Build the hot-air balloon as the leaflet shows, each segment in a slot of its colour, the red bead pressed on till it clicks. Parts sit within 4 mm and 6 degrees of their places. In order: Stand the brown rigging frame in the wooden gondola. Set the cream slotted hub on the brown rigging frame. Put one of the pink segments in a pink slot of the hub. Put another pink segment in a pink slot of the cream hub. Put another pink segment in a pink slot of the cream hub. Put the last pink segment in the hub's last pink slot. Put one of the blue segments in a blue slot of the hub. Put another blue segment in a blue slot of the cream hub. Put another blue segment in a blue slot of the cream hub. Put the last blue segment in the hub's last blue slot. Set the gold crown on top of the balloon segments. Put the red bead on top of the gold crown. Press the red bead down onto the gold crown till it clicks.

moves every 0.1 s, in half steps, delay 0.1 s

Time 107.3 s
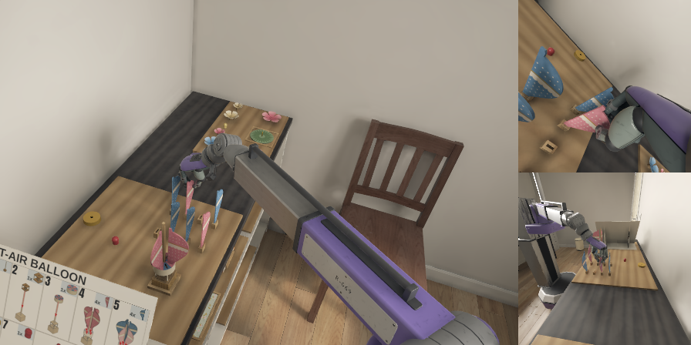C539 R477728502504599514404500529008t516537621i523562623m506559622r492531578l482532570e516676469

Rt500503501m500495500
Rt500504500i500497500m500494500
Rt500505500i500496499
Rt500500499i500496499m500500499
Ri500496499
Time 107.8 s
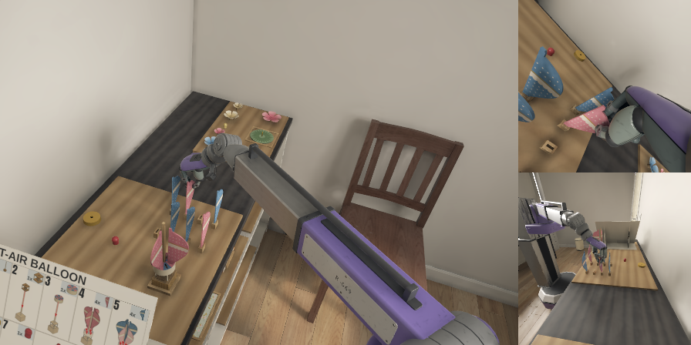C539 R477728502504599514404500529001t515539623i524557622m507554624r491531579l482532571e516676469

hold
Ri500497499
Rt500504499i500501500m500498499r500500499
Rt501509497i499499500m499496499r500499497l501500498
Rt501513495i499497499m499494498r500499496l502499496
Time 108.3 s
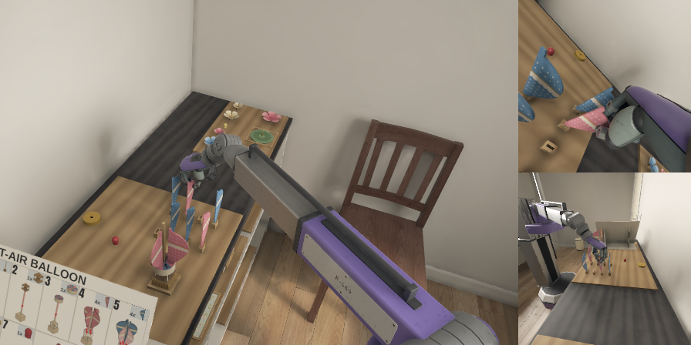C539 R477728502504599514404500529001t515539622i524555621m507555622r491531578l482532571e516676469

Ri499494499r500499496
Rt501510496m500494497r500499496l502500496
Rr500499496l502500496
Rr500499496l501499496
Rr500499496l501499496
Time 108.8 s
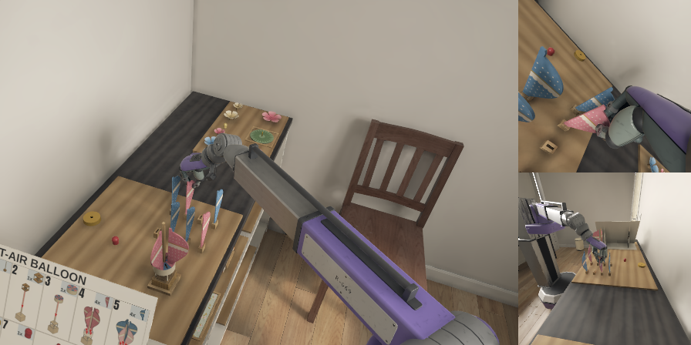C539 R477728502504599514404500529000t515540621i524554621m506554622r492530573l484531564e516676469

Ri499496499r500499496l500499496
R501496499r500499496
R501484499r500499496l500500498
R501470499r500499496l501501498
R503458500
R501454501
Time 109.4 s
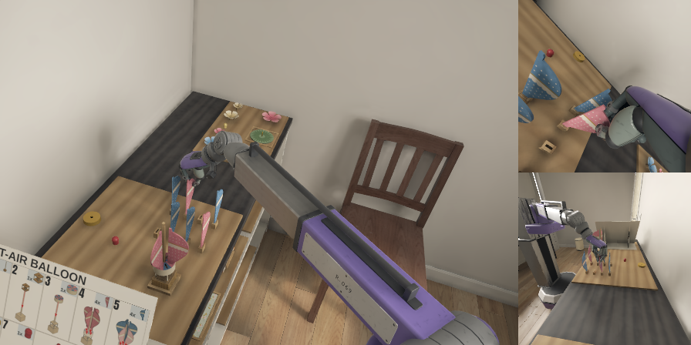C539 R477725502504599514404500529000t515540621i524554621m507554622r492528567l483530558e516673469

R501456501r500500497l500501499
R500464500
R501478499
hold
hold
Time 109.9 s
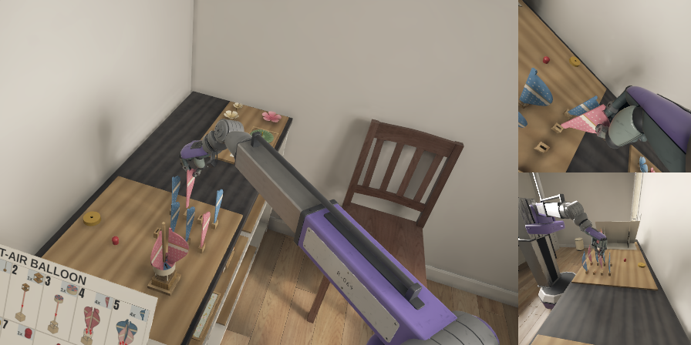C539 R477716502504599514404500529000t515540621i524554621m507554622r492528565l483531556e516665469

hold
R497494494500490503500
R491488486501478504500
R477478472503466506500
R466468458504458507500
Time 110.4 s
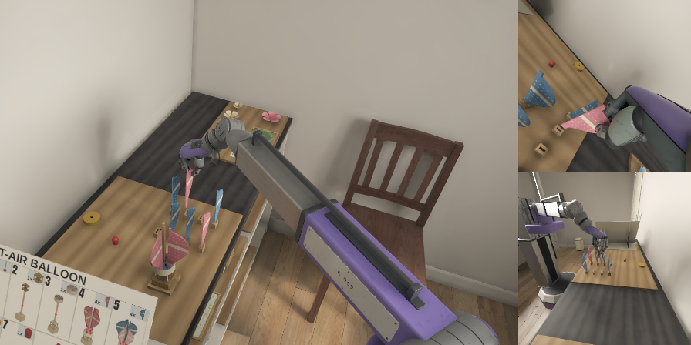C539 R476715501501599515402498519000t515540621i524554621m507554622r492528565l483531556e517665470

R456462445504452507500
R453464437503452506500
R453468431503452503500
R456470428501452501500
R463476424501452501500
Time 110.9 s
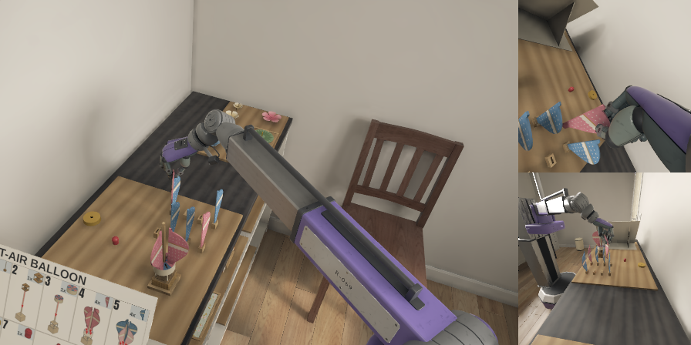C539 R463706486490598517403494477000t515540621i524554621m507554622r492528565l483531556e510659467

R468482421501450499500
R475488420501452499500
R480490418500452497500
R485494415500452497500
R488494412500450497500
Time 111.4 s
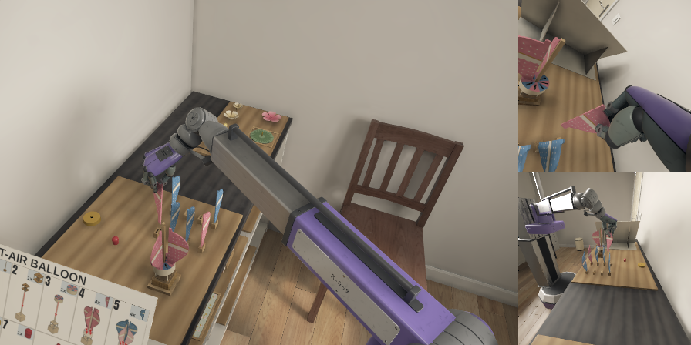C539 R456702465484598513422496438000t515540621i524554621m507554622r492528565l483531556e500655460

R492494414500452497500
R494494412499450496500
R495494411499450496500
R498494414500452497500
R501496425500458497500
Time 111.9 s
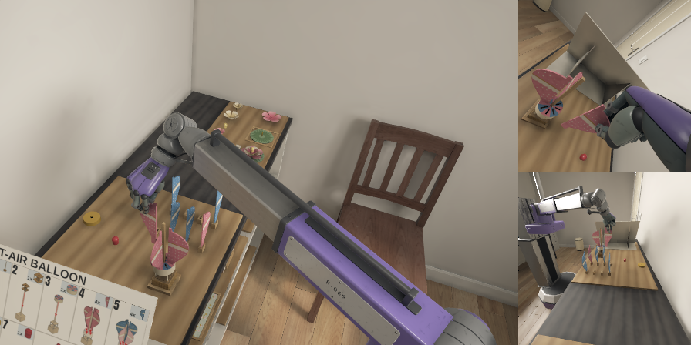C539 R453701442482598506456498410000t515540621i524554621m507554622r492528565l483531556e490653449

R508500443499466496500
R517506466499480496500
R522510483
R518506493
hold
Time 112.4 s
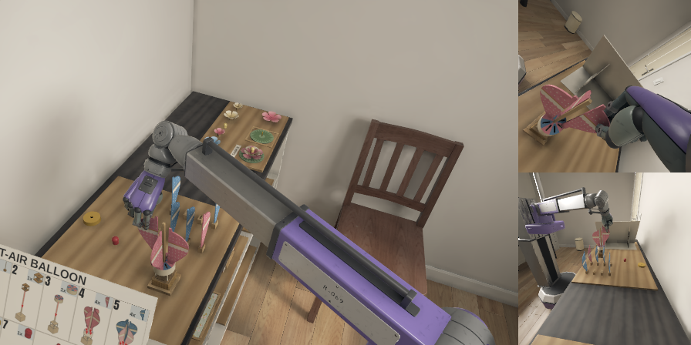C539 R456703432483599503474499403000t515540621i524554621m507554622r492528565l483531556e486654441

hold
hold
R503502500
R506506500
R506506500
R503506500
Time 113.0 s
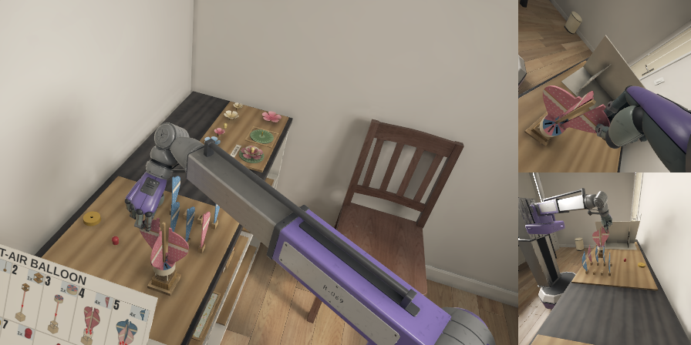C539 R457704432484599503474498403000t515540621i524554621m507554622r492528565l483531556e487655441

R503506500
R503506500
hold
Rt500509497m499494497r500501498
R501498499
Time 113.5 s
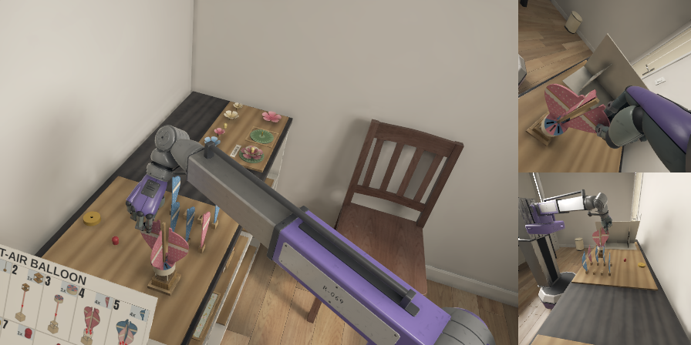C539 R457705432484599503474498403000t515540621i524554621m507554622r492528565l483531556e487657441

hold
R501500499
R501508499
R503516500
R503520500
R501518501t501508497i499497499m500496498
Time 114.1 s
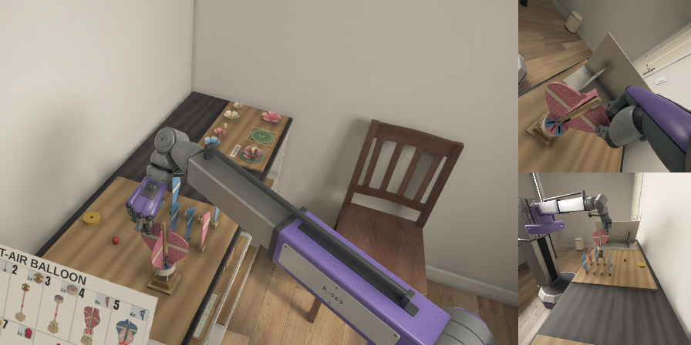C539 R457707432484599503474498403000t515540622i523554621m506554622r492528564l483531556e487658441

R500510500t500503499i500499500m500499499r500500499
Rt500499500i500501500m500501500r500499500
Rr499500500
Rt500499500i500501500m500501500r500500499
Rt500499500i500501500m500501500r500501500
Rt500497500i500503501m500503500
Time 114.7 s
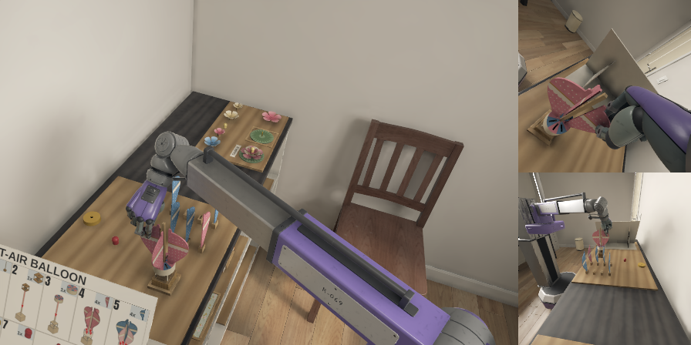C539 R457710432484599503474498403002t515538622i524555621m506555622r492528564l483531556e487661441

Rt500495500i500506501m500505500r500500503l500500502
Rt500496500m500505500r499501507l499500508
Rt500498500r499501505l499500510
Rr499501504l499500506
Rr500501503l500500505
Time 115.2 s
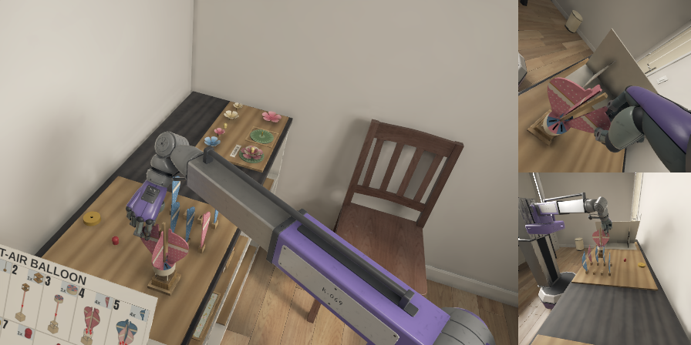C539 R457710432484599503474498403012t515534622i524561623m506561622r492529571l482531564e487661441

Rr500501503l500501506
Rr500501503
Rr500501503
R503494500r500501503
R507478499
R510458499500502500500l501501501
